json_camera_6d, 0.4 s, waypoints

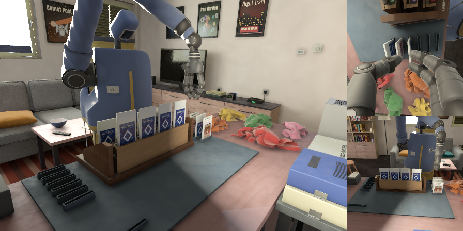R 108 -107 1063, 3 98 21, -61 -15 77, 15, tips 0 -20 177, 15 19 178, -15 18 178. Base. Camera 436, 4 -96 -28
{"arm": {"position": [0.108, -0.107, 1.063], "rotation": [-0.788, 0.153, -0.596, -0.615, -0.148, 0.775], "gripper": 0.015, "thumb": [0.000, -0.020, 0.177], "index": [0.015, 0.019, 0.178], "middle": [-0.015, 0.018, 0.178]}, "base": [0.000, 0.000, 0.000]}

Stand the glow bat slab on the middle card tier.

{"arm": {"position": [0.113, -0.046, 1.097], "rotation": [-0.660, 0.180, -0.730, -0.751, -0.115, 0.651], "gripper": 0.016, "thumb": [0.000, -0.020, 0.176], "index": [0.015, 0.019, 0.178], "middle": [-0.015, 0.019, 0.179]}, "base": [0.000, 0.000, 0.000]}
